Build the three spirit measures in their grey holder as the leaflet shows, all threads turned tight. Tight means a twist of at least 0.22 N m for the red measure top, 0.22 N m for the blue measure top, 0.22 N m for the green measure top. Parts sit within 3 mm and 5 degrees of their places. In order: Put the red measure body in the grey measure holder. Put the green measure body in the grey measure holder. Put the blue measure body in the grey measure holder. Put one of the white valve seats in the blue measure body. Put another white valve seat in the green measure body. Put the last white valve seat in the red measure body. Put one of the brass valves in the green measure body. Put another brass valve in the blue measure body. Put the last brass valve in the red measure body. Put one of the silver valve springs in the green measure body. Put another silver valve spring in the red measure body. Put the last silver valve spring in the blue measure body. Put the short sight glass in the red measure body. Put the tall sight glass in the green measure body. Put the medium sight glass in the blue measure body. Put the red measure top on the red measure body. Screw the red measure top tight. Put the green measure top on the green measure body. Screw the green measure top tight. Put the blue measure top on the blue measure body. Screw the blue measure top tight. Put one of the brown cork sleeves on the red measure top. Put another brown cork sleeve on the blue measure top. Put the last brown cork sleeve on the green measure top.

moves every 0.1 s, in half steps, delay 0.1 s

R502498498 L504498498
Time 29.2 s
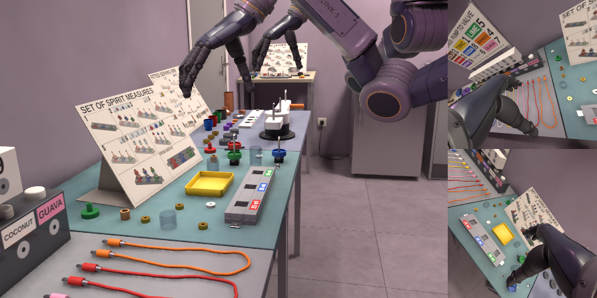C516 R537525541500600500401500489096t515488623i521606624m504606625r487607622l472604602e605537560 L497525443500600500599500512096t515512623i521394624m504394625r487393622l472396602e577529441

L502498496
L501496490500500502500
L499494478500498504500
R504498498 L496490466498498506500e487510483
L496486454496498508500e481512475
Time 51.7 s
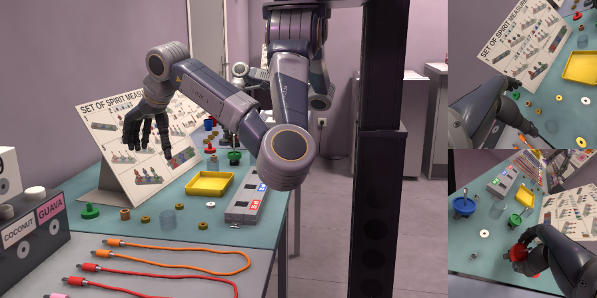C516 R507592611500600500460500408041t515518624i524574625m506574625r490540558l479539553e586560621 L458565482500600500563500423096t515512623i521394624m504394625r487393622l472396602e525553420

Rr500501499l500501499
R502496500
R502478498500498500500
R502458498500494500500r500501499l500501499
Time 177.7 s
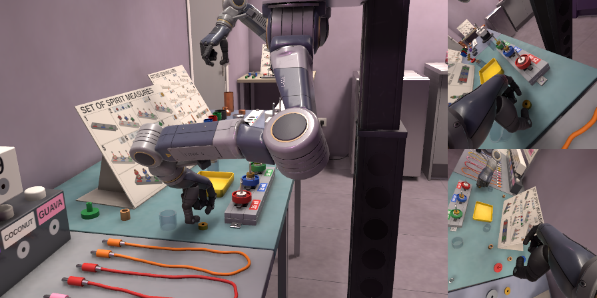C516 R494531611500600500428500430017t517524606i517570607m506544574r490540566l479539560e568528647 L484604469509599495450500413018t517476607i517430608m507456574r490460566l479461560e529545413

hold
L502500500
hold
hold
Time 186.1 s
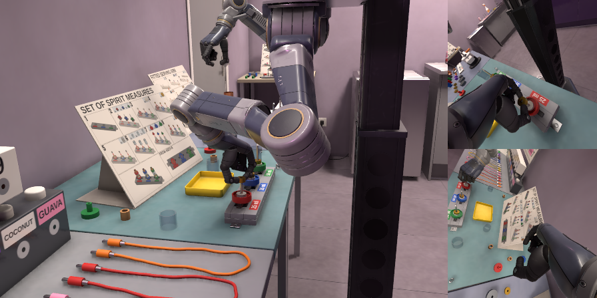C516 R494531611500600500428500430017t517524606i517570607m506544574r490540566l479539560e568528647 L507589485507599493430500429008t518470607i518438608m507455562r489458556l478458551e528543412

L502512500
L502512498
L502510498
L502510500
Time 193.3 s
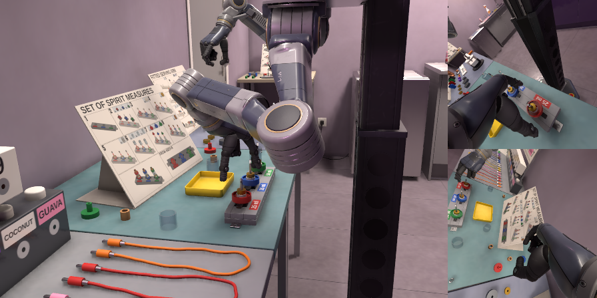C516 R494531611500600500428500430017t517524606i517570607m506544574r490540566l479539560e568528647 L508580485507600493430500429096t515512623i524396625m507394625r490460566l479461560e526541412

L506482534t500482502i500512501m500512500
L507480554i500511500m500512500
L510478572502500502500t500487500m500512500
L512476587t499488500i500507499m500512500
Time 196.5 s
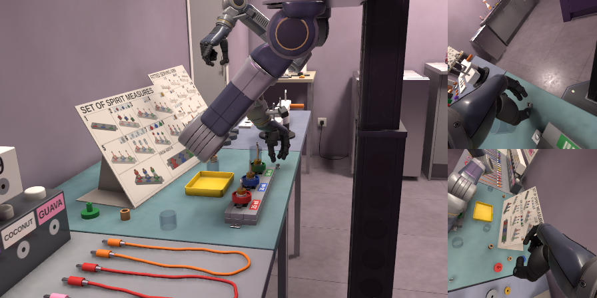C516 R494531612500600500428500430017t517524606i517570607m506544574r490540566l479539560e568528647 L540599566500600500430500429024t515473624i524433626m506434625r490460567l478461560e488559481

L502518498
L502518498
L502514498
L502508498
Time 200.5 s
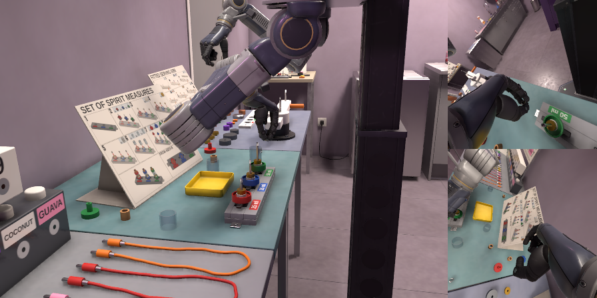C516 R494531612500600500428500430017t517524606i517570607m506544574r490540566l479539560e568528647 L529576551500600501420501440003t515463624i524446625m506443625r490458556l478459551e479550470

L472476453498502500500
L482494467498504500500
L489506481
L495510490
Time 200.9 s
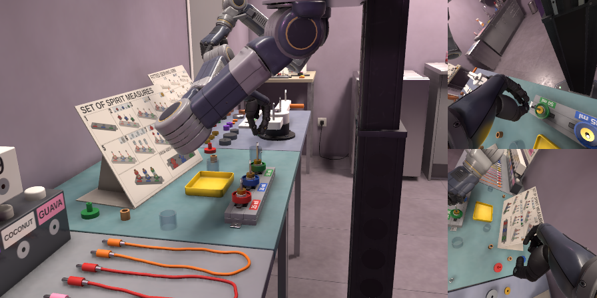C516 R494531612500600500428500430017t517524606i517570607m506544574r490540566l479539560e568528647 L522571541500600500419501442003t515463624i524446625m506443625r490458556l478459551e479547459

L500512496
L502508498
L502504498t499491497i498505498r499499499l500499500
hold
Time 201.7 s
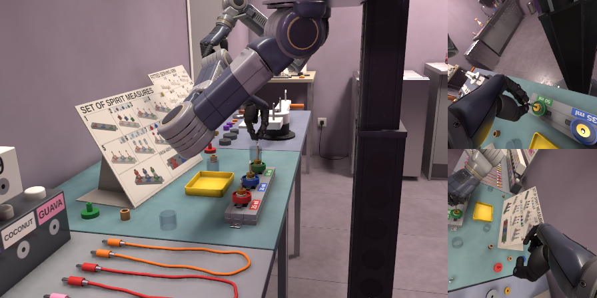C516 R494531612500600500428500430017t517524606i517570607m506544574r490540566l479539560e568528647 L522574540500600500419500442003t514463624i523446625m506443625r490457556l478458551e480548458

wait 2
L504502498
L504504498
L504504498
L502504498
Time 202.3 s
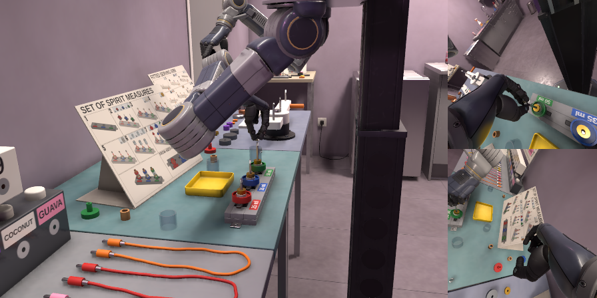C516 R494531612500600500428500430017t517524606i517570607m506544574r490540566l479539560e568528647 L522574540500600500419500442003t514463624i523446625m506443625r490457556l478458551e480548458

L502504498
L502504498
L502504498
L500506498
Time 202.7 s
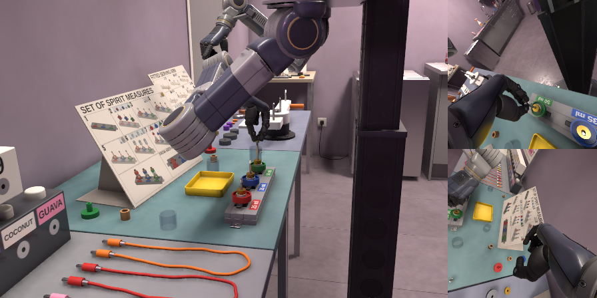C516 R494531612500600500428500430017t517524606i517570607m506544574r490540566l479539560e568528647 L522575540501600500419500442003t514463624i523446625m506443625r490457556l478458551e481549458

L500510496
L502510496
L502510498
L502510498
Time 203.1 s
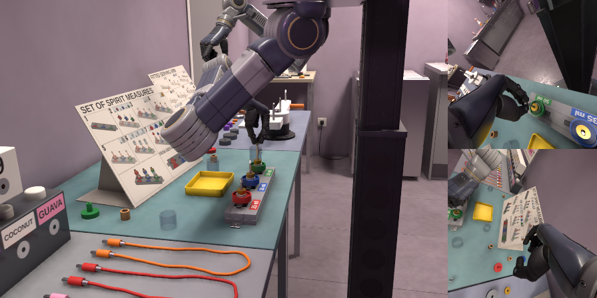C516 R494531612500600500428500430017t517524606i517570607m506544574r490540566l479539560e568528647 L522577540500600500419500442003t514463624i523446625m506443625r490457556l478458551e482550457

L502510498
L502510498
L502510498
L502510498
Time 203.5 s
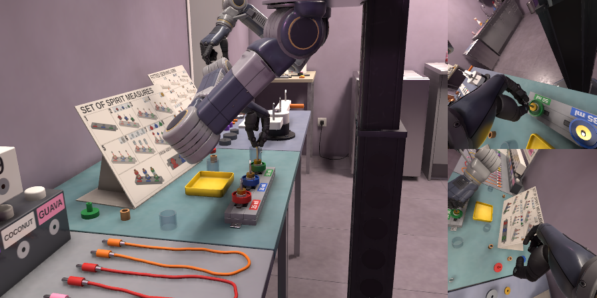C516 R494531612500600500428500430017t517524606i517570607m506544574r490540566l479539560e568528647 L522580540501600500419500442003t514463624i523446625m506443625r490457556l478458551e483551456

L500512498
L500512498
L502510498
L502510498
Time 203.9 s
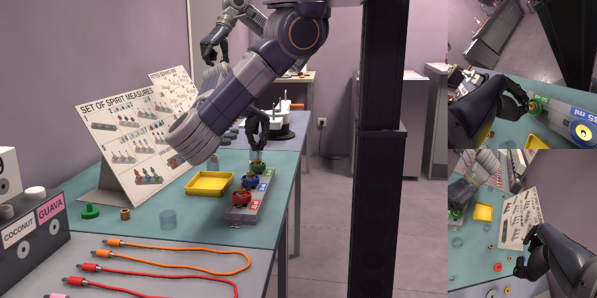C516 R494531612500600500428500430017t517524606i517570607m506544574r490540566l479539560e568528647 L522582540500600500419500442003t514463624i523446625m506443625r490457556l478458551e484552456

L502510498
L502510498
L502510498
L502510496
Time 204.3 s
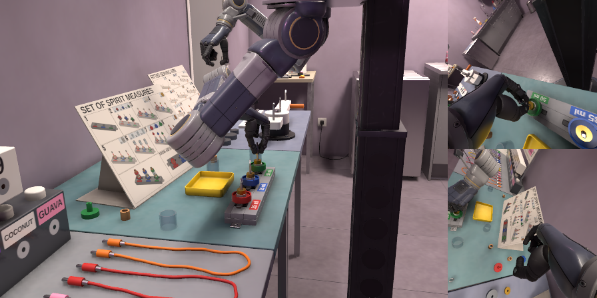C516 R494531612500600500428500430017t517524606i517570607m506544574r490540566l479539560e568528647 L522585540500600500419500442003t514463624i523446625m506443625r490457556l478458551e485552455

L502510496
L502510498
L502508498
L500506498
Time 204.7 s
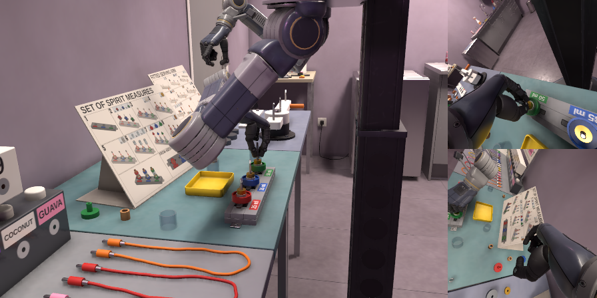C516 R494531612500600500428500430017t517524606i517570607m506544574r490540566l479539560e568528647 L522587540501600500419500442003t514463624i523446625m506443625r490457556l478458551e486553454

L500504498
L502502498t500492497i499504498
Lt500496499i500502499m500503499
Lt500501500i500499500m500499500
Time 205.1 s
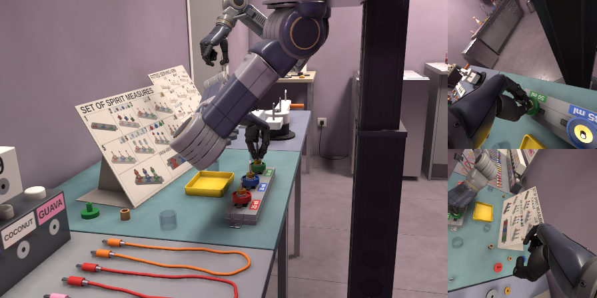C516 R494531612500600500428500430017t517524606i517570607m506544574r490540566l479539560e568528647 L522588540501600500419500442004t514464624i523446625m506443625r490457556l478458551e486554454

Lt500501500i500498500m500498500
Lt500503500i500497500m500497500
Lt500504500i500496500m500496500
Lt501506500i500491500m500494500r500501502l500501501
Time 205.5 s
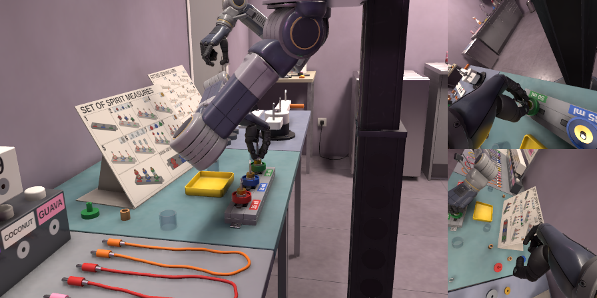C516 R494531612500600500428500430017t517524606i517570607m506544574r490540566l479539560e568528647 L522588540501600500419500442009t514466624i523444625m506440625r490457556l478458551e486554454

Lt501504500m500496500r500502506l501502505
Lr500501504l500502503
Lr500501503l501502505
Lr500501505l500500503
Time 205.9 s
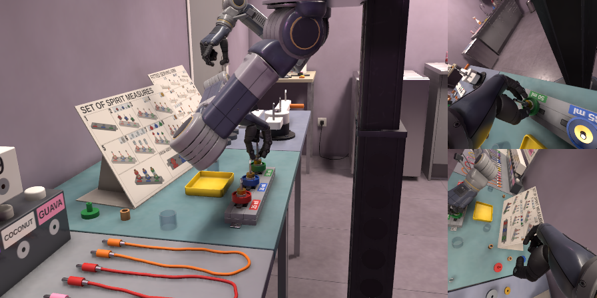C516 R494531612500600500428500430017t517524606i517570607m506544574r490540566l479539560e568528647 L522588540500600500419500442019t515470624i523436625m506436625r490459560l478460554e486554454

hold
Lm501500500r500500504l501500502
Lr500500502
hold
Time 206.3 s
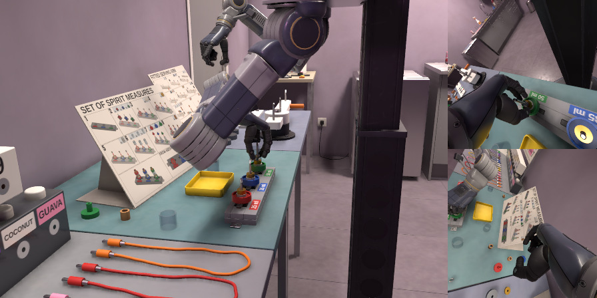C516 R494531612500600500428500430017t517524606i517570607m506544574r490540566l479539560e568528647 L522588540500600500419500442020t515471624i523435625m506436625r490460565l479460558e486554454

Ll500500501
Rt500499502i499502504m500500502
Rt501492511i500511513m499502516
Rt501480517i502524517m498515536
Rt501471515i503531512m499547547
Rt500473507i505522505m501559535
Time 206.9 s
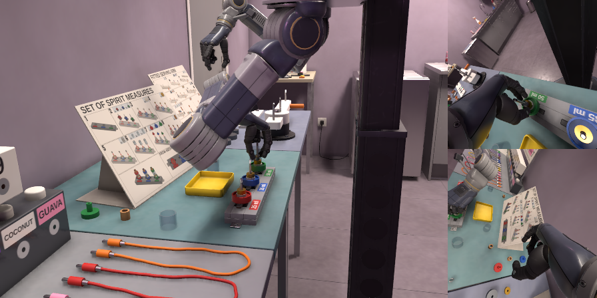C516 R494531612500600500428500430054t518506623i518594625m504557610r490540566l479539560e568528647 L522588540500600500419500442020t515471624i523435625m507436625r490460566l478460559e486554454

Rt498483500i505509500m502543515
Rt497492498i504504499m502524501
hold
hold
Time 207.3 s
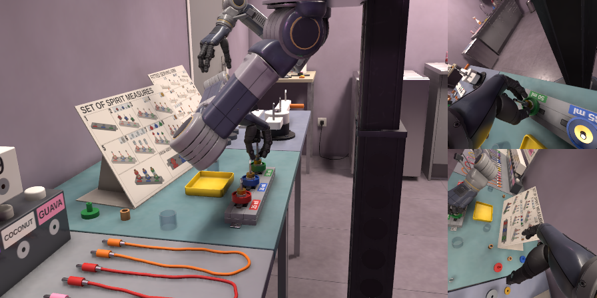C516 R494531612500600500428500430096t516489623i523606624m507604625r490540566l479539560e568528647 L522588540500600500419500442020t515471624i523435625m507436625r490460566l478460559e486554454

Rm500502500
Rt500499500
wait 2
R490508503500502500500t500505501i500498501m500498500 L502480498e486488505
R476518507500504500500t500516501i500490501m500490500 L502458498
R463530512500506500500t500517501i500488501m500488500 L500446498
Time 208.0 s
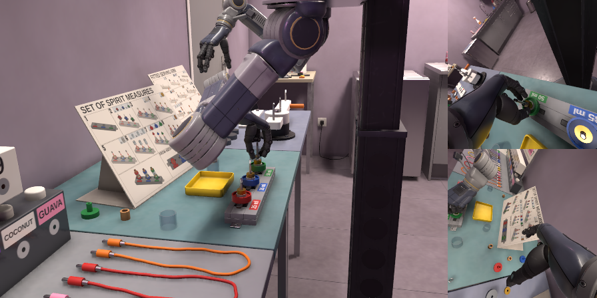C516 R493533612500600500428500431096t515490623i523605625m507605625r490540566l479539560e567529647 L522585540500600500419500442020t515471624i523435625m507436625r490460566l478460559e484551455

R455542516502508500500t500514500i500488500m500488500 L500442498500498500500
R445554519502508500500t500513500i500489500m500488500 L493450490500492500500
R439562519500510502500t500514500i500488500m500488500e478520491 L483462481500486500500
R435562521500510502500t500514500i500488500m500488500 L462470468500478500500
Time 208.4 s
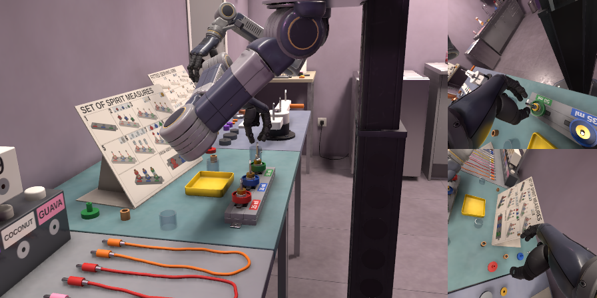C516 R481543617501600500424501435065t515509624i523589625m506589625r490540566l479539560e562533645 L521574539500600500421500438020t515471624i523435625m507436625r490460566l478460559e481548455

R435562521502508502500t500512500i500489500m500488500 L448474455500472500500
R433562517502508502500t500509500i500488500m500488500 L439480445500466500500
R431562516500508502500t500508500i500488500m500488500 L435486439498464500500
R429562514500506502500t500499500i500499500m500499500e455508486 L431492437498464500500e554492425
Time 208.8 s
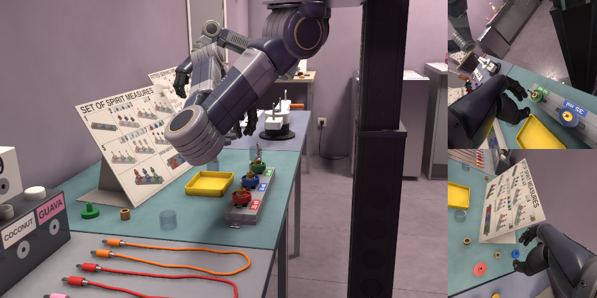C516 R466558622501600500420500441036t515523624i523574626m506574625r490540566l479539560e554537642 L509568529501600500438501422020t515471624i523435625m507436625r490460566l478460559e490548438

R428562510502506502500t500504499i500498499m500497499r500500499l500500498e453504486 L429496434500464500500e563492431
R428562508502508502500t500499500i500499500m500498500r500500501l501500500e449506483 L426502430500466500500e567498439
R428562506502508502500t500503499i500495499m500495499r500500499l500500499e447508479 L426508428498466502500e566500451
R428560504500508502500t500506499i500494499m500495499r500501498l500500498e443504477 L426512428498464502500e562500461
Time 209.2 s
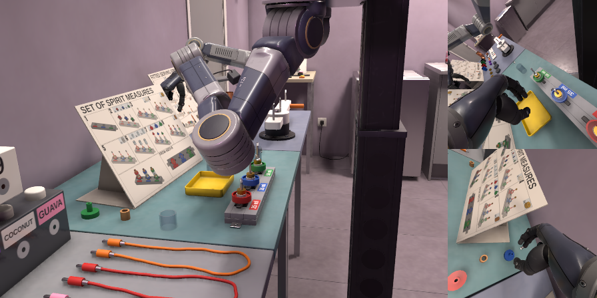C516 R452570624501600500417501444030t515526624i523571625m506571625r490540565l479539559e546538640 L494568516501600501458501409020t515471624i523435625m507436625r490460566l478460559e501547427

R428560502500510502500t500499500i500499500m499500500r499500500l500500501 L426514428500464500500e556500469
R428558502502512502500t500501500m500499500l500500501 L430512429500464500500e549498477
R430556502502512502500t500498501i500500501m500499501r500500502 L434510431498464500500
R440550501500510502500t500501500i501500500m500499500 L437508435498464502500
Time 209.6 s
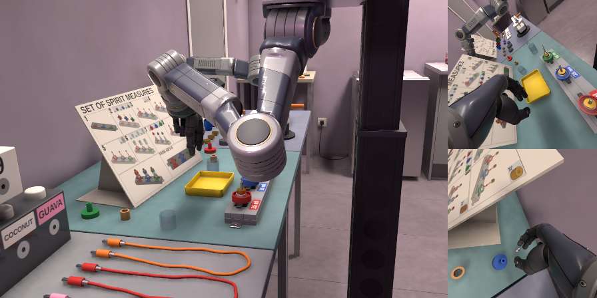C516 R435584625501600500413501450025t515527624i523568625m506568625r490540565l479539559e533538634 L478571500501600501485501401020t515471624i523435625m507436625r490460566l478460559e515548419

R454544500500508502500t500506499i500497499m500497499r500500498l501500498 L439506439498464502500
R470534502500508504500t500501500i500499500m500499500r500499500l501500500 L445506445500466500500
R484526501t500504500i499498500m500498500r500500499l501500499 L452508452500470500500
R496516500t500497501i500500501m500501501r500500501l500500501 L466516468498478502500
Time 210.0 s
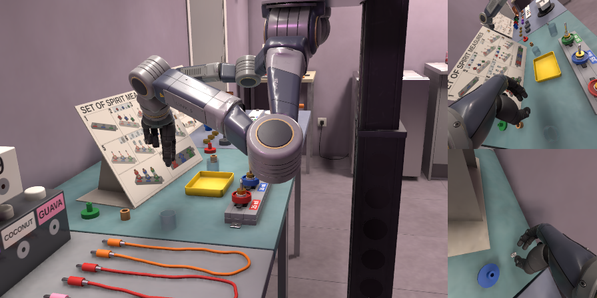C516 R424596625501600500410500456020t515530623i524566625m506565625r490540565l479539559e522538626 L462573485501600501515500401020t515471624i523435625m507436625r490460566l478460559e522548417

R502506500 L481520481498484502500e508502500
R502502500500502500500 L494512492
L500502498500498500500
hold
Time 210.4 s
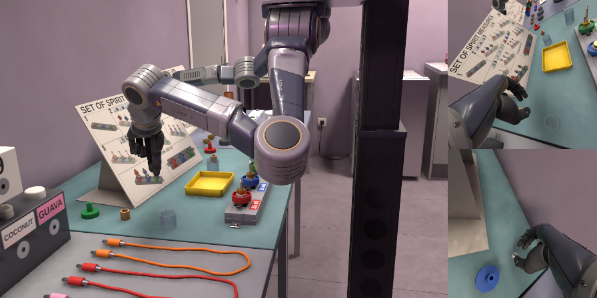C516 R424598625500600500410500457023t515528624i524566626m506566625r490540566l479539559e521538625 L458576482500600500525500403020t515471624i523435625m507436625r490460566l478460559e523549417

L502500500
hold
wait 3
R502500498 L502498502
hold
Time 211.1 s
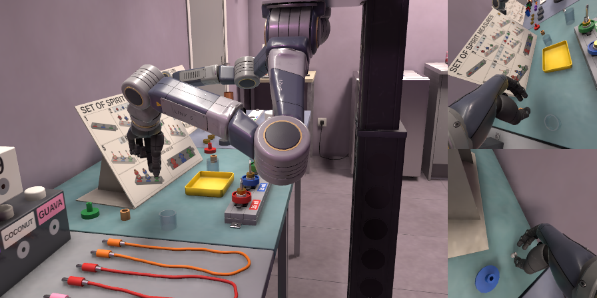C516 R424598625500600500410500457023t515528624i524566626m506566625r490540566l479539559e521538625 L458576482500600500525500403020t515471624i523435625m507436625r490460566l478460559e523549417

R504498498
hold
hold
hold
R502506502
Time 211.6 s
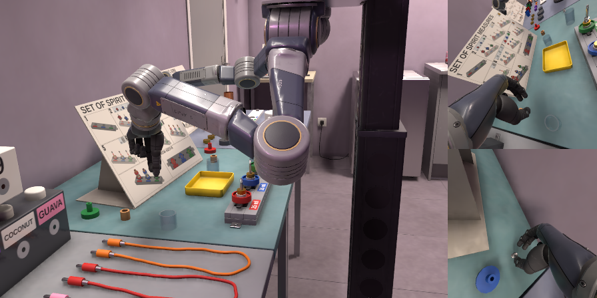C516 R424598625500600500410500457023t515528624i524566626m506566625r490540566l479539559e522539625 L458576482500600500525500403020t515471624i523435625m507436625r490460566l478460559e523549417

R502512506500500502500
R504516504
R504518502
R502518500
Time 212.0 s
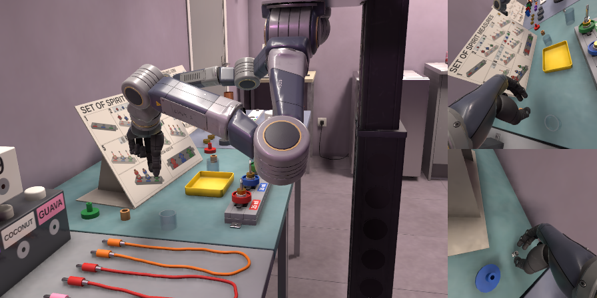C516 R424601626500600500410500457023t515528624i524566626m506566625r490540566l479539559e521540624 L458576482500600500525500403020t515471624i523435625m507436625r490460566l478460559e523549417

R502516500
R502512500
R504508500
hold
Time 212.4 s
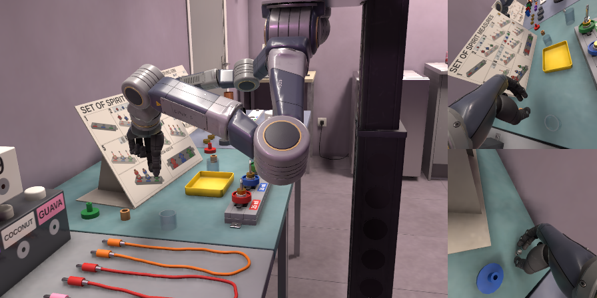C516 R424605626500600500410500457023t515528624i524566626m506566625r490540566l479539559e521541623 L458576482500600500525500403020t515471624i523435625m507436625r490460566l478460559e523549417

R502500500
hold
Rt500505500i500494500m500495500
hold
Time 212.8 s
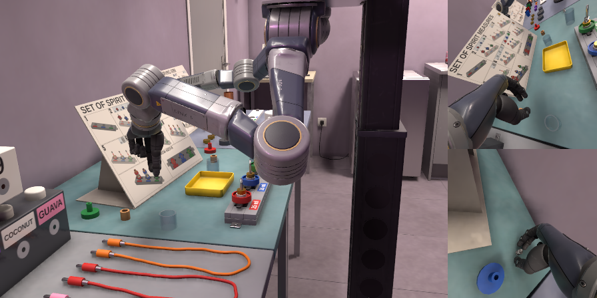C516 R424605626500600500410500457023t515528624i524566626m506566625r490540566l479539559e521541623 L458576482500600500525500403020t515471624i523435625m507436625r490460566l478460559e523549417

Ri500494500m500495500
Rt500504500i500494500m500495500
Rt500503500i500494500m500495500
Rt500504500i500494500m500495500
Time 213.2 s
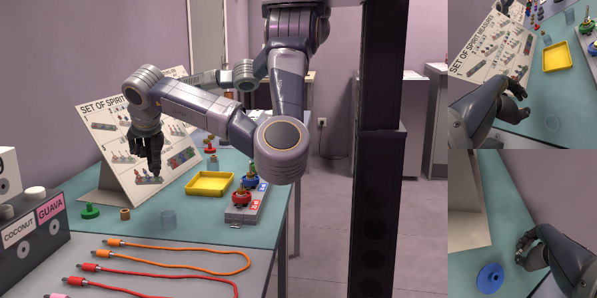C516 R424605626500600500410500457012t515533624i524559626m506560625r490540566l479539559e521541623 L458576482500600500525500403020t515471624i523435625m507436625r490460566l478460559e523549417

Rt500499500m500495500
Rt500501500m500499500
Rt500505499i499497499m500498499
Rt501511497i499496498m500498498r500500497l500500498
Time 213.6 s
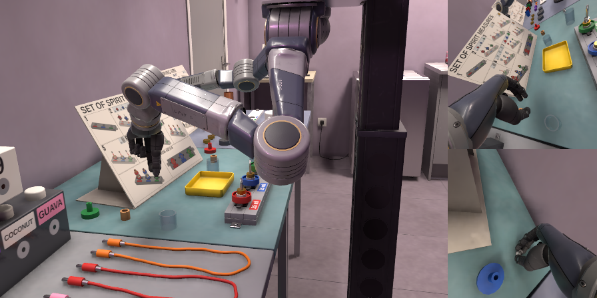C516 R424605626500600500410500457007t515533625i524554626m506556626r490540566l479539559e521541623 L458576482500600500525500403020t515471624i523435625m507436625r490460566l478460559e523549417

Rt501513496i499495498m500496498l501500497
Rr500500497
R504494498t501512496i499493497m499494497r500500497l501501497
R504490498t501511497i498493498m499493497r500500497
